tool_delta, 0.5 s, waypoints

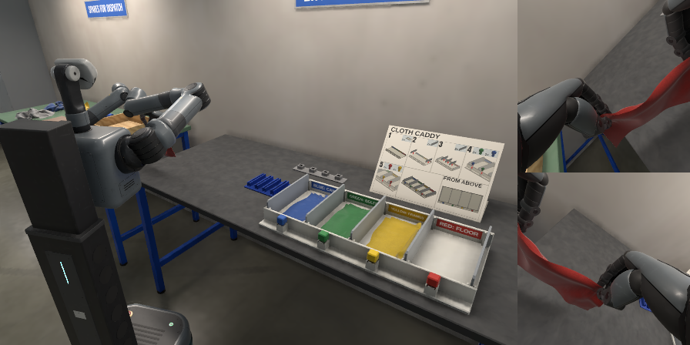R -474 507 1551, 1 100 -1, 77 0 63, 0, tips 18 42 121, 24 56 124, 6 53 124, -13 50 121. L -587 507 1696, 0 100 0, -78 0 -62, 0, tips 17 -39 123, 24 -53 125, 6 -52 123, -13 -48 121. Base. Camera 728, -2 43 90, 100 4 0

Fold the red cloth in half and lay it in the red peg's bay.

R517489478499500504500t501512495i499491497m500494498r500501500 L483504476500500504500t502483494i499514494m500504498r500499500 B500500500
